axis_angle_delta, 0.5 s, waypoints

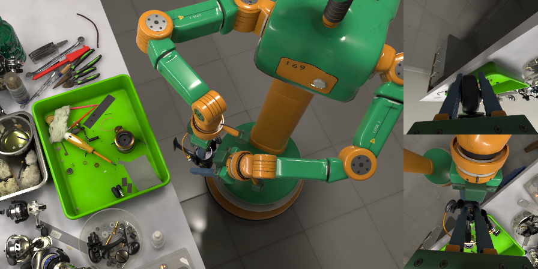R 344 -154 176, 1 3 -100, 100 -4 1, 14. L 346 -162 84, -2 -67 -74, 100 -3 0, 32. Camera 765 -56 1261, -39 -10 -92, -39 92 6

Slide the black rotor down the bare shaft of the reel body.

right position: 0.0 -0.1 -0.4; rotation: -0.96 0.04 -0.29 0.2; gripper: 2.4
left position: 0.0 0.0 0.1; gripper: 0.0
